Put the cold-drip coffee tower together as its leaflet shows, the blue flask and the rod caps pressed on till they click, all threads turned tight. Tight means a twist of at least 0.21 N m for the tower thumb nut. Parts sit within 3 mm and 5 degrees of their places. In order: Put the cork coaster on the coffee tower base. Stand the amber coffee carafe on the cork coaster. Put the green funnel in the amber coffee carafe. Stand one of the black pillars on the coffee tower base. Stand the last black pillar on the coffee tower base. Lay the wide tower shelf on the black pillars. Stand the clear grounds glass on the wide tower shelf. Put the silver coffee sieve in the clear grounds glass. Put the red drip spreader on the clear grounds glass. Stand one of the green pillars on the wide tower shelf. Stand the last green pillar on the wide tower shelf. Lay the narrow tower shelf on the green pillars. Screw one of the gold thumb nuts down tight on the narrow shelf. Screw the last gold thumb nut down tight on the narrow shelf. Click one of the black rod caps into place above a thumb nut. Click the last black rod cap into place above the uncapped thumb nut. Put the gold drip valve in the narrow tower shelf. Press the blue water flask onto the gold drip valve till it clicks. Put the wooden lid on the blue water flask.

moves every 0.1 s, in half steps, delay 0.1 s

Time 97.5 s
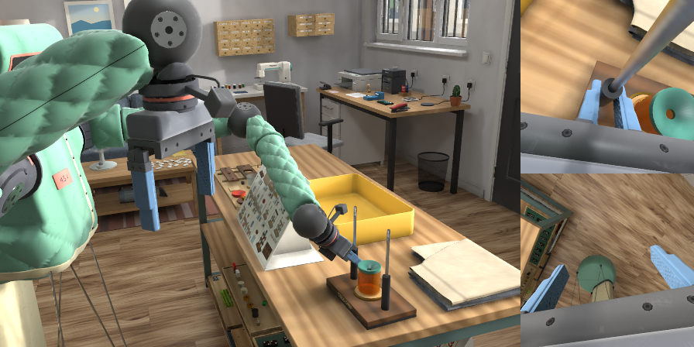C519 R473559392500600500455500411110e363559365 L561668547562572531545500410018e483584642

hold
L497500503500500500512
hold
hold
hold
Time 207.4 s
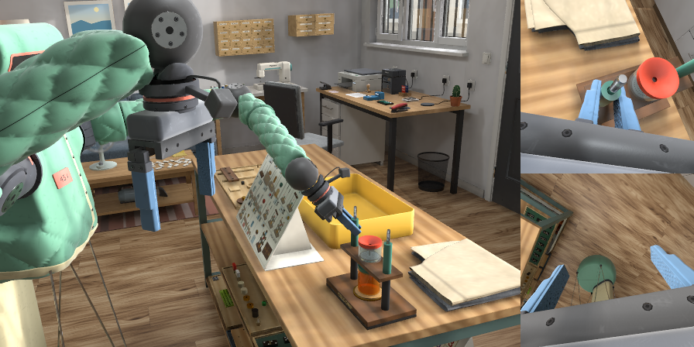C519 R473559392500600500455500411110e363560365 L561644545567573486480500402030e476572667

hold
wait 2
L498498501
L498498501
L498498501
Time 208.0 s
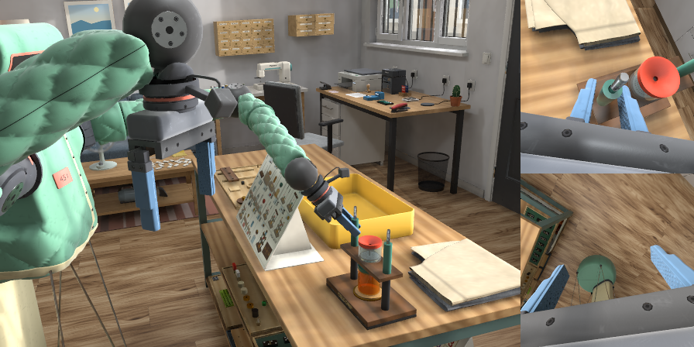C519 R473559392500600500455500411110e363560365 L561644545567573486480499402030e476572667

L499498498
hold
hold
hold
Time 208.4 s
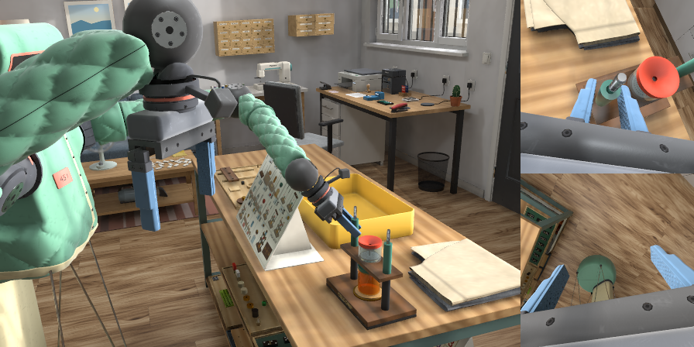C519 R473559392500600500455500411110e363560365 L561644545567573486480499402030e476572666

L497470503
L497438503
L498410504
L495398510
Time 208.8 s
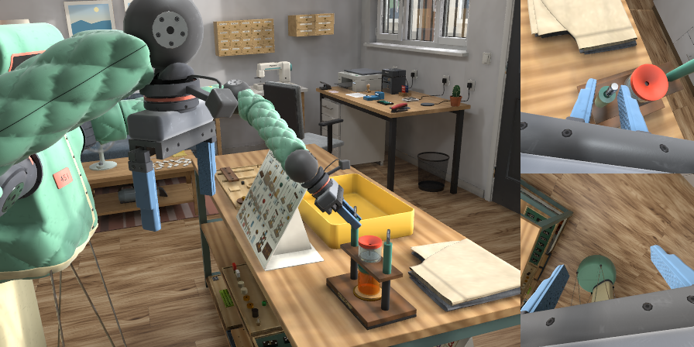C519 R473559392500600500455500411110e363560365 L561634545567573486480500402030e475566668

L485400531
L475418558500498500500
L468438582500494503500
L462456598501488504534
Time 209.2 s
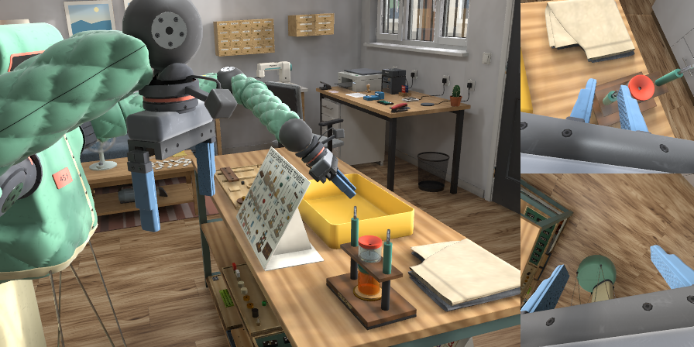C519 R473559392500600500455500411110e363559365 L556616556567573487481499402030e469557678

L459466606501482507500e461478562
L456472603501476510500
L456474606502470512500
L456480606502470512500
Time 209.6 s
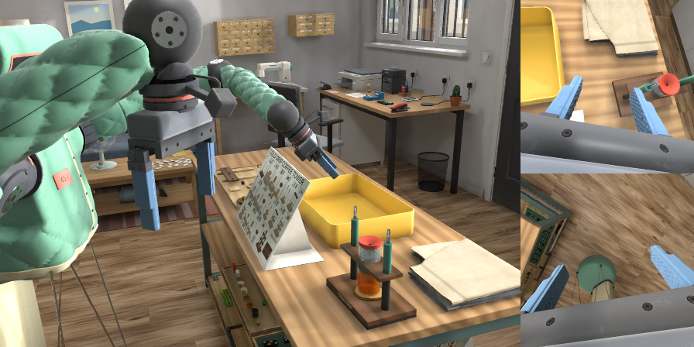C519 R473559392500600500455500411110e363560365 L547610578564577498498499400064e459553693

L456490608500470513500
L454496610499468511500e460498552
L452498614499466511500e457498552
L451498612498468513500e456504550
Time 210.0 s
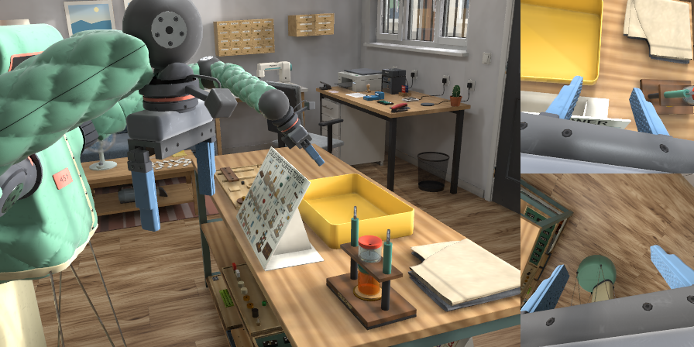C519 R473559393500600500455500411110e363560365 L538608602556582512521499402064e448551707

L453500608498468513500e456510550
L451500610496468511500e454510547
L453500608496468511500
L453500608496468511500
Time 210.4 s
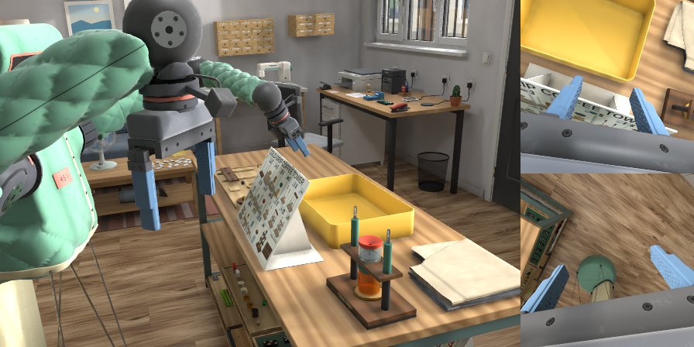C519 R473559392500600500455500411110e363560365 L528609625545587521543499410064e435553720

L453500605496470511500
L451500610493468511500e441516548
L452498607493468511500e441516545
L452498607492468509500e438518542
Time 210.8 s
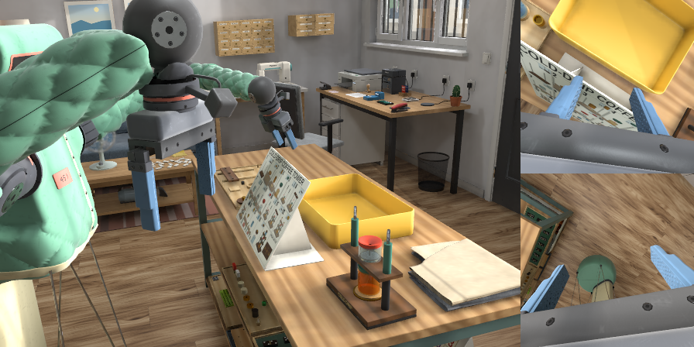C519 R473559393500600500455500411110e363560365 L518609647533591526563499422064e420557732

L452500607492468509500e436520542
L453498603494470508500
L453496603494470508500
L452500604491470508500
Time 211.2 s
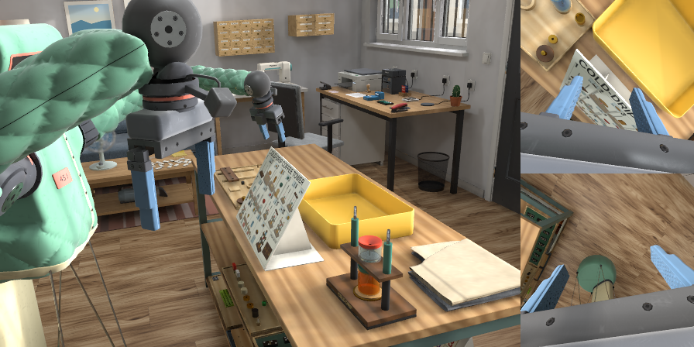C519 R473559392500600500455500411110e363560365 L508609670521594527579500439064e404562742

L452500607490468506500
L453502605491468505500
L455510601492470506500
L455522598491472505500e436522520
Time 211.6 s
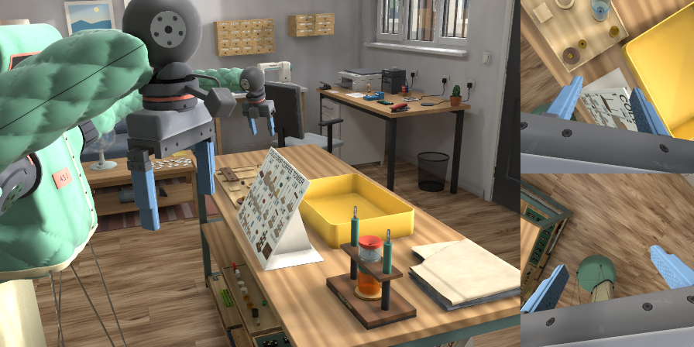C519 R473559393500600500455500411110e363560365 L498610692511597523591500459064e387570749

L457538592491472505500
L460548589490472503500
L462556585491474502500
L460558586491474502500
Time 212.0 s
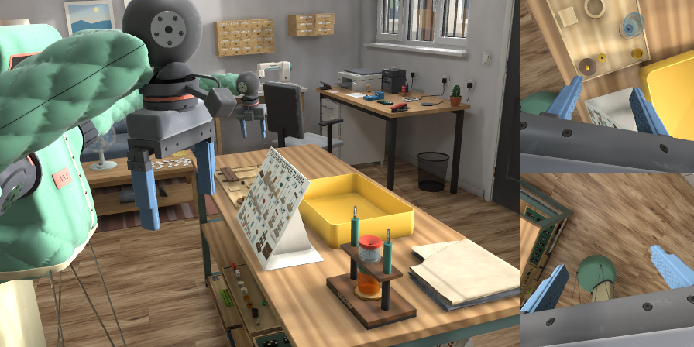C519 R473559393500600500455500411110e363560365 L489620711504598518598500478064e371577753

L460558586491474502500
L461558583491476502500
L463558584492476499500
L462558585492474499500
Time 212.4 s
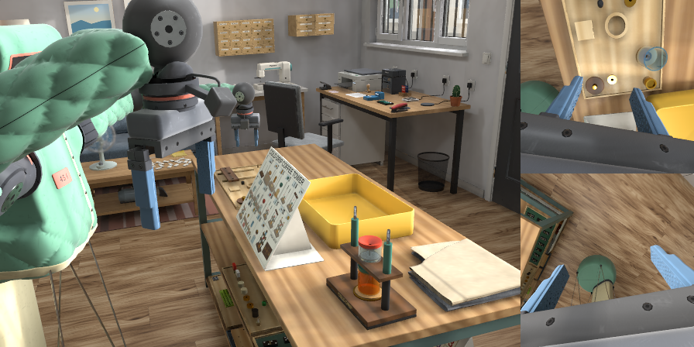C519 R473559393500600500455500411110e363560365 L481634730500599511600500497064e358583755

L462556582492474499500
L463556584492474499500
L462556582492476499500
L462558582490476498500e467516499
